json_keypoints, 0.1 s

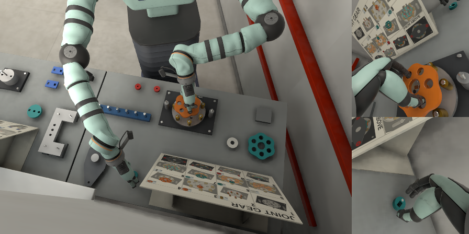R 706 -199 30, -1 0 -100, 94 34 0, 37, tips 12 14 104, 20 64 106, 5 64 105. L 480 40 70, -1 0 -100, -98 -18 1, 29, tips 11 -9 104, 12 -62 105, 5 -38 53. Base. Camera 851 -31 924, -36 2 -93, 14 99 -3
{"right": {"points": [707.0, -199.4, 150.0, 679.6, -208.9, 30.2, 733.2, -189.5, 29.9], "thumb": [12.2, 14.4, 104.3], "index": [19.8, 64.2, 105.7], "middle": [5.4, 63.9, 105.3]}, "left": {"points": [480.8, 39.8, 190.4, 455.9, 35.7, 70.6, 503.6, 44.2, 70.2], "thumb": [11.5, -8.9, 104.3], "index": [12.5, -62.4, 105.1], "middle": [5.0, -37.6, 53.2]}, "base": [0.0, 0.0, 0.000]}

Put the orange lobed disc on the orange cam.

{"right": {"points": [707.0, -198.3, 149.9, 679.7, -208.0, 30.0, 733.2, -188.6, 29.7], "thumb": [12.2, 14.6, 104.3], "index": [19.9, 63.9, 105.7], "middle": [5.4, 63.7, 105.4]}, "left": {"points": [481.0, 40.5, 190.1, 463.6, 37.7, 70.3, 496.3, 43.6, 70.0], "thumb": [12.9, -28.3, 101.4], "index": [14.9, -43.3, 100.2], "middle": [5.0, -37.1, 53.4]}}
